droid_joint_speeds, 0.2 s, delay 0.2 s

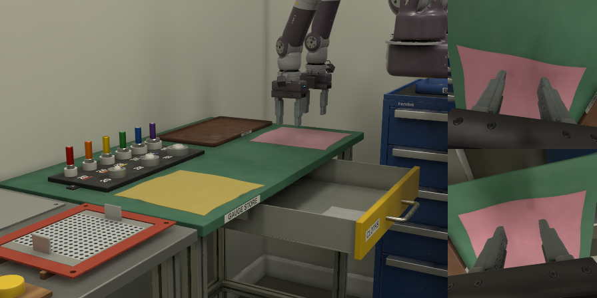R joints 7 66 -3 99 0 17 -97, 479 -238 915, 1 0 -100, -100 -1 -1, 50. L joints -28 62 19 68 0 33 -61, 478 -37 912, -1 0 -100, 100 1 -1, 50. Torso joints 856. Base. Camera -288 1607 1262, 50 -83 -23, -86 -52 -1

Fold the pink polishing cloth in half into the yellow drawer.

[0.00, -0.01, 0.00, 0.01, 0.00, -0.01, 0.01, 0.47, 0.00, -0.01, 0.01, 0.01, 0.00, -0.01, 0.00, 0.47, 0.000, 0.000, 0.000, 0.00]
